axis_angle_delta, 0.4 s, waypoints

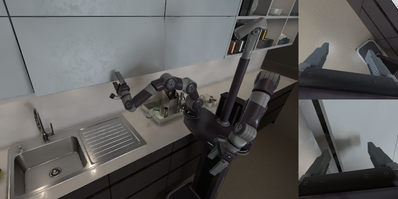R 523 -487 578, 0 -89 47, 0 47 89, 94. L 354 215 380, 34 -22 -91, -73 -67 -11, 94. Camera 932 476 1042, -50 -70 -51, -83 55 5

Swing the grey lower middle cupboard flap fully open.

right position: -0.1 -1.1 1.7; rotation: -0.98 0.18 0.00 2.0
left position: 0.0 -0.1 0.0; rotation: 0.38 -0.92 0.03 0.1
